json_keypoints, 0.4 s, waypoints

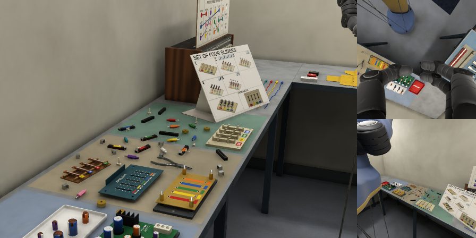R 461 303 1364, 0 0 -100, 6 100 0, 16, tips 0 -20 159, 15 18 160, -15 18 160. Base. Camera 902 998 1465, -18 -93 -32, -98 18 2
{"arm": {"points": [461.1, 302.9, 1484.4, 459.5, 284.9, 1364.4, 461.6, 320.9, 1364.4], "thumb": [0.0, -20.2, 158.8], "index": [15.2, 18.3, 159.9], "middle": [-15.2, 18.3, 159.9]}, "base": [0.0, 0.0, 0.000]}

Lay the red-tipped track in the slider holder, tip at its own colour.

{"arm": {"points": [533.0, 201.4, 1412.8, 530.2, 184.0, 1292.8, 535.4, 219.5, 1292.8], "thumb": [0.0, -20.3, 158.7], "index": [15.2, 18.3, 159.8], "middle": [-15.2, 18.3, 159.8]}}
